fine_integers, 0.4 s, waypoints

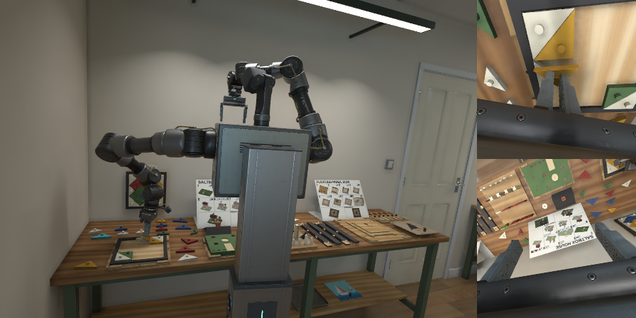R 381 66 1452, 0 0 -100, 0 100 0, 110. L 305 469 867, 3 13 -99, -98 18 0, 10. Base. Camera -903 260 1434, 97 -18 -14, -17 -98 8
38053,6552,145228,-9,31414,-10,11000,30476,46920,86669,-19470,23269,1295,970,0,0,0

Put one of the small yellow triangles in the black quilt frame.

38097,6551,145214,-5,31417,-8,11000,30520,46931,85789,-19465,23276,1275,22,1,3,1
